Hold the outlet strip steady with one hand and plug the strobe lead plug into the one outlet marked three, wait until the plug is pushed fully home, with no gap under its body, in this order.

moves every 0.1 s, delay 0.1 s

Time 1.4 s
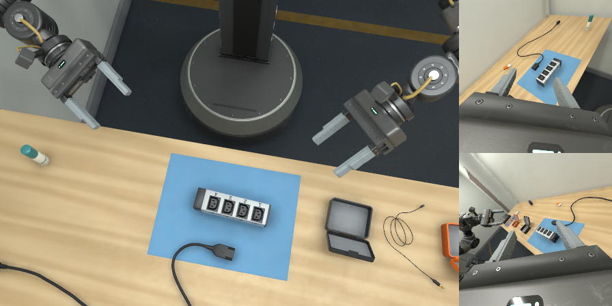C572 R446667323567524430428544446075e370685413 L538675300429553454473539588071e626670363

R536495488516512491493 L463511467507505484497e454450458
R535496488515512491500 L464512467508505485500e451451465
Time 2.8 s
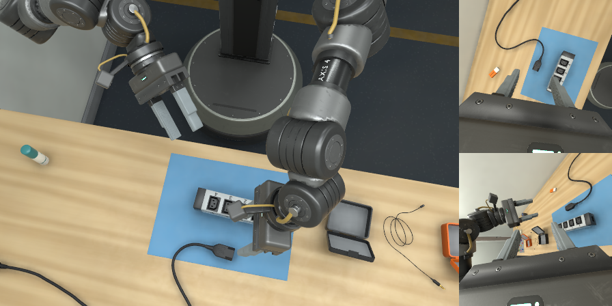C572 R479663311546541421438578505062e396665378 L503685269459590484507521598063e544628346

R501500500
hold
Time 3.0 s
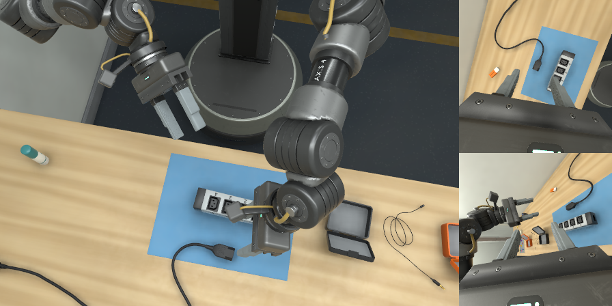C572 R480663311546541421438578505062e396665378 L504685269459590484507521598063e544629346

hold
hold
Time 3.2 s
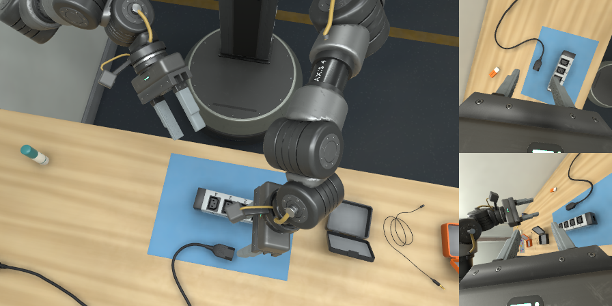C572 R479663311546541421438578505062e396665378 L503685269459590484507521598063e544629346

hold
R500503500e500502500 L501503500e500504500
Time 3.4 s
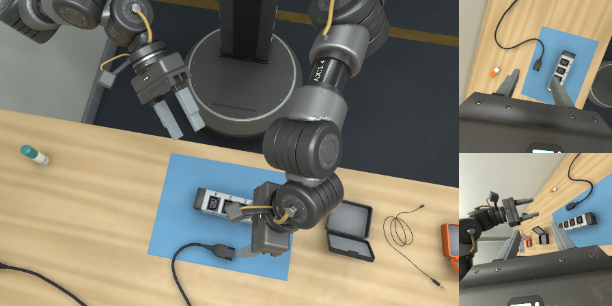C572 R479663311546541421438578505062e396665378 L503685269459590484507521598063e544629346

R500509500e500508500 L500509500e500510500
R500516500e500515499 L500516500e500516500
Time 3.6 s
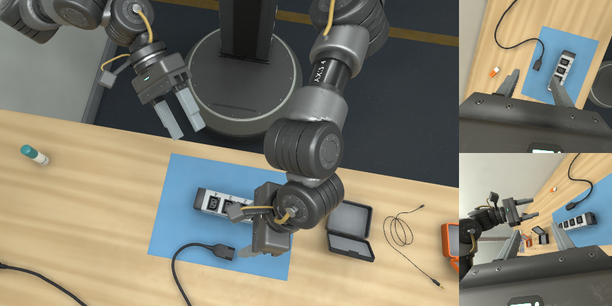C572 R479664311546541421438578505062e396667378 L504687269459590484507521598063e544631346

R500522500e500522500 L500522500e500521500
R500527500e500527501 L500527500e500525499
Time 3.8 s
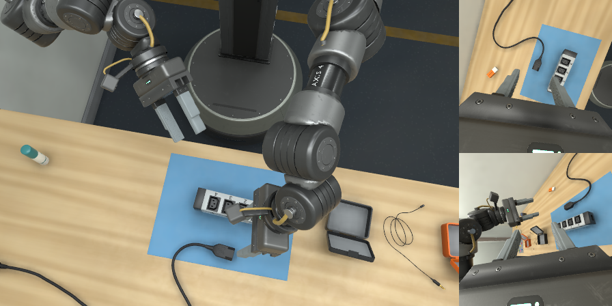C572 R479669311546541421438578505062e396671378 L504692269459590484507521598063e544635346

R500528500e500528502 L500529500e500526499
R500524500e500523501 L500524500e500522500
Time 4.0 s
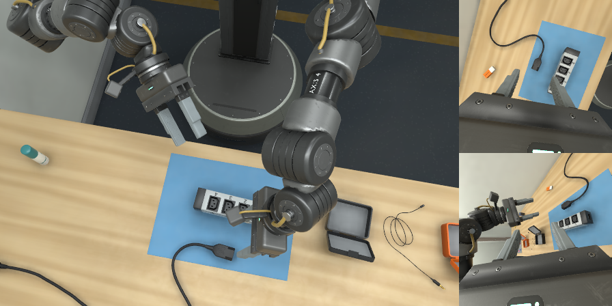C572 R479675311546541421438578505062e396677379 L504698269459590484507521598063e544640346

R500519500e500519500 L500518500e500518500
R500517501e500518499 L500516500e500517500
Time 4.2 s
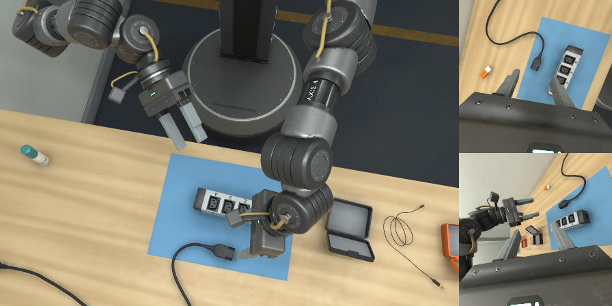C572 R479679311546541421438578505062e396681379 L503702268459590484507521598063e544644346

R500519501e500519499 L500518500e500519500
R500522500e500521500 L500522500e500521500
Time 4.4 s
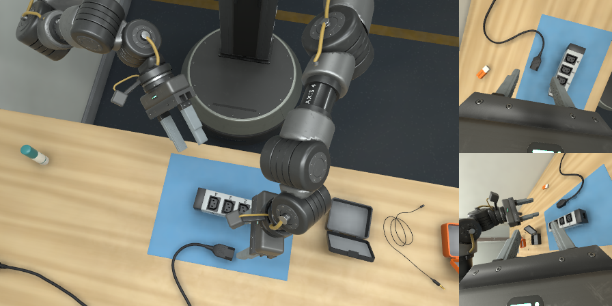C572 R479683311546541421438578505062e396685379 L504706268459590484507521598063e544648346

R500520500e500520499 L500521500e500520500
R500519500e501519499 L500520500e500520500
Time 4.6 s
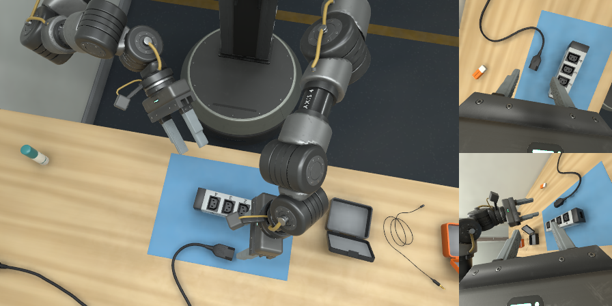C572 R479687311546541421438578505062e396690379 L504710268459590484507521598063e544653346

R501520501e501521499 L500520501e500521500
R500522500e500521499 L500521501e500521500
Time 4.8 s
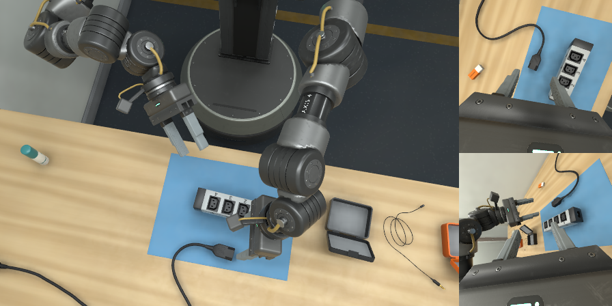C572 R479692311546541421438578505062e396694379 L504715268459590484507521598063e544657346

R500519500e500519499 L500519500e499520501
R500514500e501515498 L500514500e499517501
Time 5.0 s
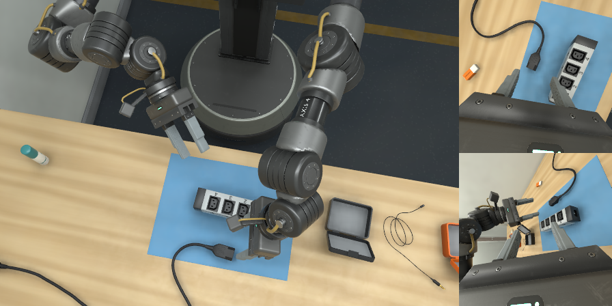C572 R479696311546541421438578505062e396698379 L504719268459590484507521598063e544661346

R500507500 L500507500
hold
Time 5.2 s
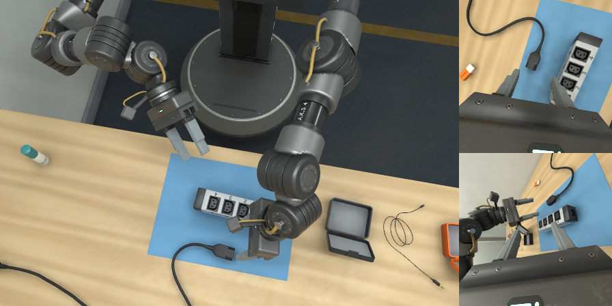C572 R479698311546541421438578505062e396700378 L503721268459590484507521598063e544664346

hold
hold
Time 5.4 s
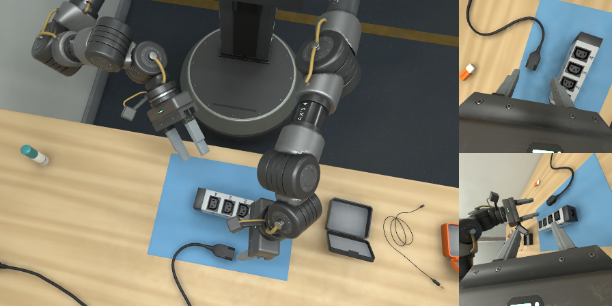C572 R479697311546541421438578505062e396700378 L504720268459590484507521598063e544664346

hold
L500500500
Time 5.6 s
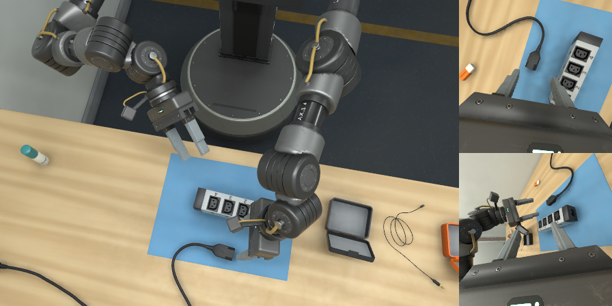C572 R479698311546541421438578505062e396700378 L504721268459590484507521598063e544664346

L499502500
L496508499
L492517497501499500497
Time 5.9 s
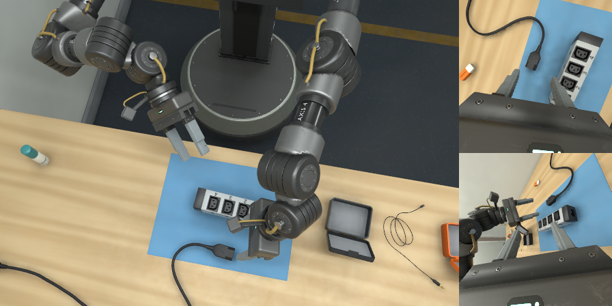C572 R479698311546541421438578505062e396700378 L503721268459590484507521598063e544665346

R500500500 L488524495501498501500
L487527494
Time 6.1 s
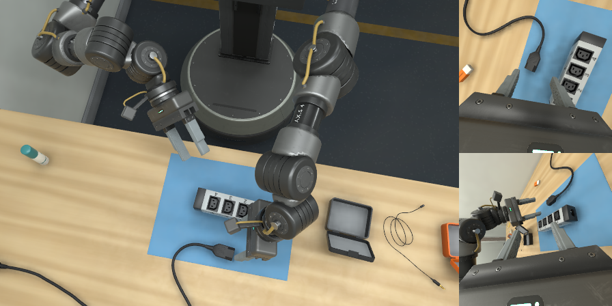C572 R479698311546541421438578505062e396700378 L501725268459590484506520598060e542668346

L487524494
L491519495e497516500
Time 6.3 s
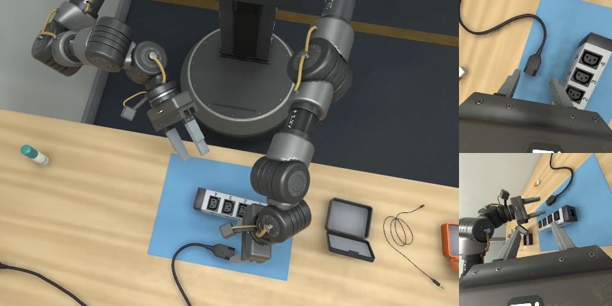C572 R479698311546541421438578505062e396700378 L499731267458590484505519598060e540673346

L493514497
L496510498
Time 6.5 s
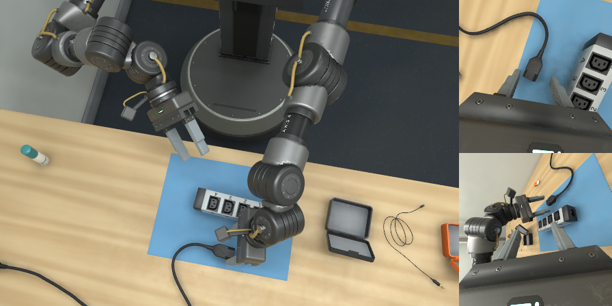C572 R479698311546541421438578505062e396700378 L497734266458590484505520598060e540676346

L497504499
hold
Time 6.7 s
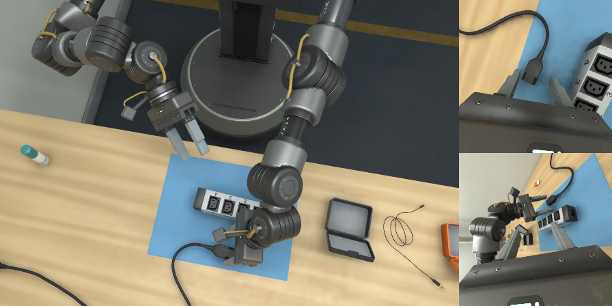C572 R479698311546541421438578505062e396700378 L496736265458589484505520598060e539677346

hold
L501501499499499501460
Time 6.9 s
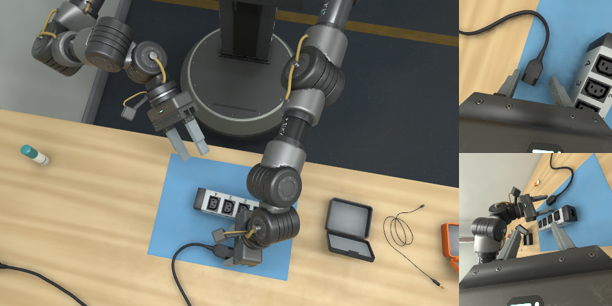C572 R479698311546541421438578505062e396700378 L496736265458589484505520598060e539677346

L501501499499499501460e505496498
L500501500500500501460e506496498
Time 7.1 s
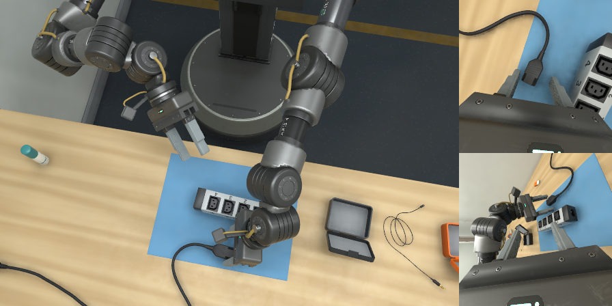C572 R479698311546541421438578505062e396700378 L496736265458589483504521598060e540676346

L500500500500500500460
L500500500500500500460
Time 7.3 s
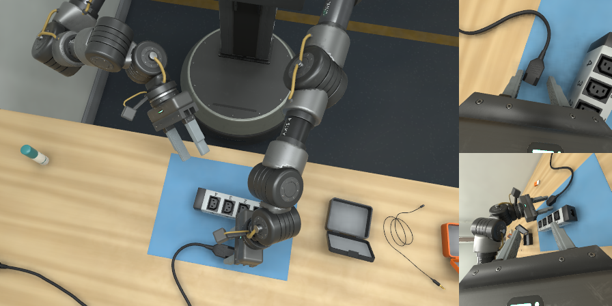C572 R479698311546541421438578505062e396700378 L496736265457589483504521598031e541676346

L500500500500500500490
L500501500500500500490
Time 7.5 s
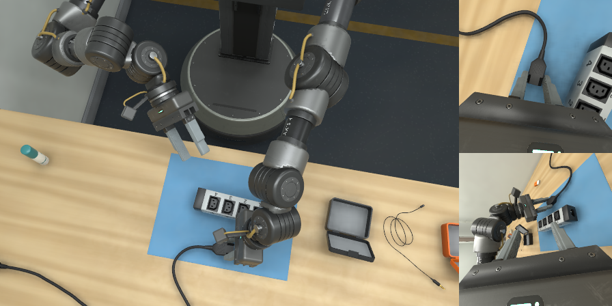C572 R479698311546541421438578505062e396700378 L496736265457589483504521598030e541676345

L500501500500500500490
L500501500500500500490
hold
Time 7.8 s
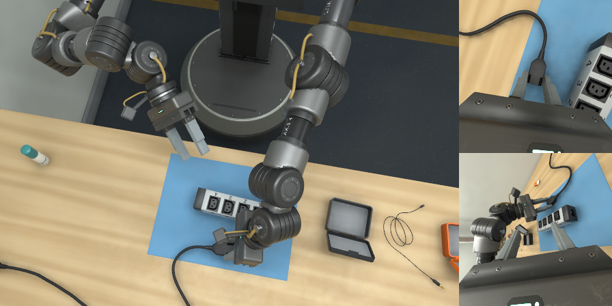C572 R479698311546541421438578505062e396700378 L496736265457589483504521598030e541675345

hold
R503500499501501499500 L500494500
R507499498503503498500e505488494 L500485501
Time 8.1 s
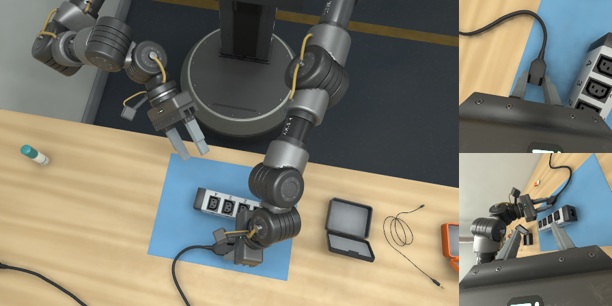C572 R480698311545541421438578505062e397700378 L496736265457589483504521598030e541675346

R513498496504505497500e509477491 L502471503501501502500
R517497495505507496500e513473488 L504463508504502505500
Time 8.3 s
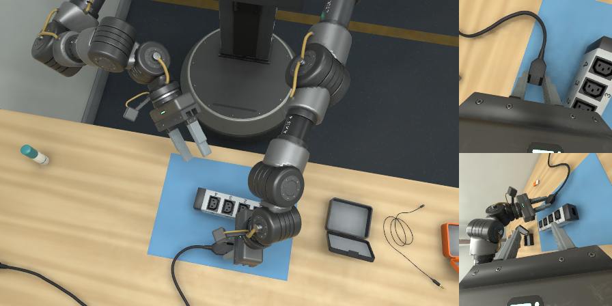C572 R482697310544543421440579510062e398696376 L496731265457589484504520598030e542671345

R520497494506508494500e519471488 L508463518510504510500
R520498493507508494500e520471488 L511469529515507515500
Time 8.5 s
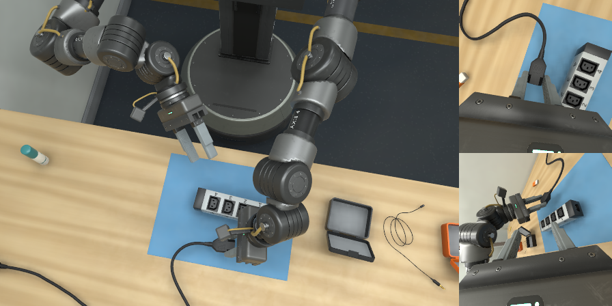C572 R486697309541544420444581517062e402690374 L497723269451587490506515599029e546666345

R521497493507508494500e522469489 L514471535518509519500
R521497494507509495500e525469488 L516471539520510521500
